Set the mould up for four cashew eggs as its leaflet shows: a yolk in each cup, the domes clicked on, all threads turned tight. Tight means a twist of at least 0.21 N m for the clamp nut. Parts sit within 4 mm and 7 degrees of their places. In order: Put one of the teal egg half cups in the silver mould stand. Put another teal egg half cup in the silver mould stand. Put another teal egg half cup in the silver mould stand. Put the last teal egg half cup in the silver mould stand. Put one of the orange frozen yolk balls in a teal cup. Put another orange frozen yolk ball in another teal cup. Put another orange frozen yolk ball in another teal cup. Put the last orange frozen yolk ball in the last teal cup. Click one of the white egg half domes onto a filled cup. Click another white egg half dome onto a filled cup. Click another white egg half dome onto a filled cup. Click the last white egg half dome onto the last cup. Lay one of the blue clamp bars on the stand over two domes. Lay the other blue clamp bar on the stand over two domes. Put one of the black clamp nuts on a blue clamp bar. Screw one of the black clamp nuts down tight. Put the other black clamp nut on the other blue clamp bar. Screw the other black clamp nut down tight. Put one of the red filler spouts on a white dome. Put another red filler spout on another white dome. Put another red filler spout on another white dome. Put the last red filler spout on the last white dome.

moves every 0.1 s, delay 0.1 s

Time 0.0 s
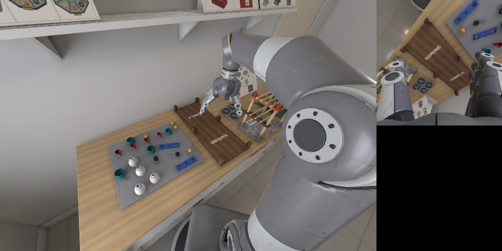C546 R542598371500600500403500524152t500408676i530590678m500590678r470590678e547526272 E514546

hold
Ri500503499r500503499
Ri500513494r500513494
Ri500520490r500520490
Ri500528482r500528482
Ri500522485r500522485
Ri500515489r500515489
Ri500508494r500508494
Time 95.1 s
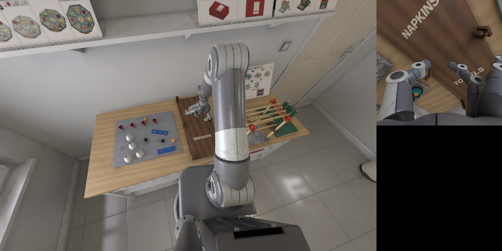C557 R523699395501600501411500546039t500467676i530624658m500530678r470624657e528551336 E495557

R455497469499488500500
R455497469499488501500
R456497470499488501500e478491485
R456497469500488500500e475492484
R455497469500488500500e478493484
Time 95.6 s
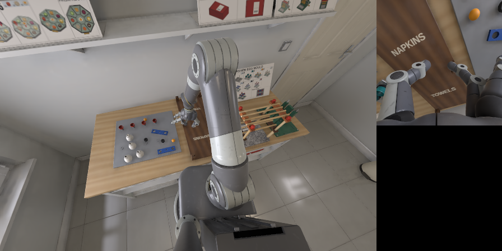C557 R498698378500600501403500524039t500467676i530625657m500530678r470624657e516545327 E495557

R456497469499488500500
R456498469499488500500
R458502471500489500500
R463507475500490500500
R477515484500494501500
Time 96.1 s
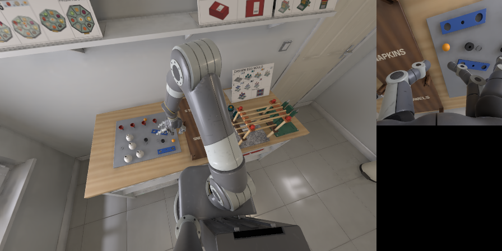C557 R475699362501600500400501502039t500467676i530625657m500530678r470624657e504544321 E495557

R491520494
R499514499
hold
R500500500500500500500
hold
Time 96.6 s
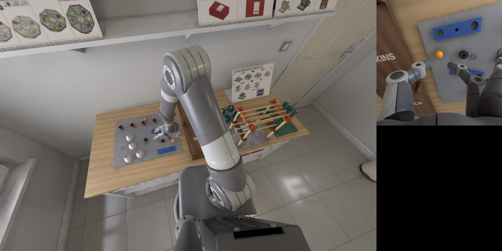C557 R472704360500600500400500501039t500467676i530625657m500530678r470624657e501548323 E495557

R500501500
R501506500
R501513500
R500519500
R500522500
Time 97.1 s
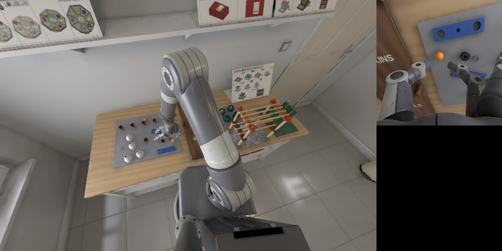C557 R472710360500600500400500500039t500467676i530625657m500530678r470624657e499551326 E495557

R501523500
R501521500
R500517500
R500513500
hold
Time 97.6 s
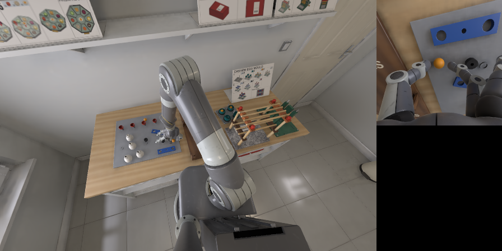C557 R473720360500600500400500501039t500467676i530625657m500530678r470624657e495559331 E495557

R501502500
hold
R500500500
Rt500504500m500497500
Rt500505500m500496500
Rt500505500
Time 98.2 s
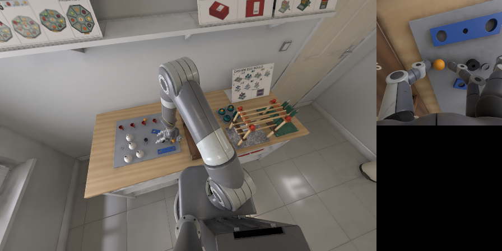C557 R473721360500600500400500501037t500469676i530625657m500529678r470624657e495560331 E495557

Rt500505500m500496500
Rt500505500m500496500
Rt500505500m500496500
Rt500505500m500496500
Rt500501500m500499500
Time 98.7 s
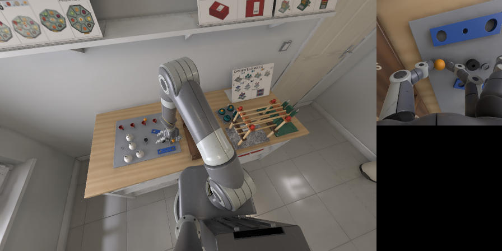C557 R473721360500600500400500501025t500475676i530625657m500524678r470624657e495560331 E495557

Rt500503499i500497502m500495498r500498502
Rt500505498i500493506m500491497r500493506
R500498500i500493506
R500490500t500506498i500492506m500491498r500492506
R502481501i500492506r500492506
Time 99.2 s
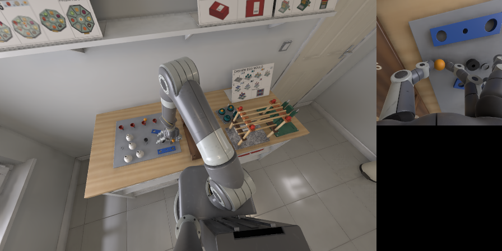C557 R473720360500600500400500501023t500476676i530618662m500523678r470618662e496558330 E495557

R508473507500503500500i500492506r500492506
R515468514500507500500i500492505r500492505
R524471524499511500500i500492505r500492505
R531477532499515500500i500492505r500492505
R535480536500517500500i500492505r500492505e521493503
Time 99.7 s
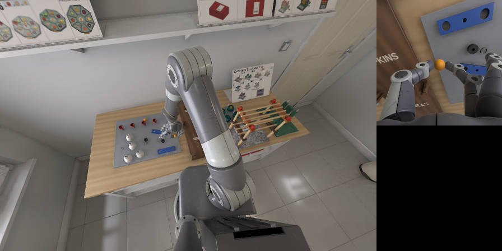C557 R481705368500600500401500514023t500476676i530606670m500523678r470607670e507549328 E495557

R536481536500517500500i500492504r500492505e518495503
R535481535500517500500
R536481536500517500500
R536482536500517500500i500496501
R536482535500517499500
